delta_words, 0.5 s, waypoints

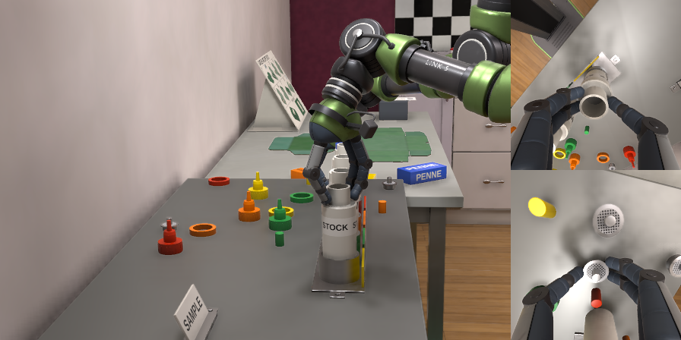R 179 463 1753, 2 100 1, 99 -2 13, 31, tips 0 -26 146, 12 22 147, -12 23 147. L 122 331 1201, 3 100 2, -84 4 -53, 32, tips 0 24 145, 12 -25 147, -12 -25 147. Base. Camera 483, -1 23 97, 100 3 0

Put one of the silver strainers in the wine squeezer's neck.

R up 18 near 2 tipnear 1 close 15t500503499i500498499m500498499 L up 12 tipaway 0 open 18t500509500i500491500m500491500 B499499500
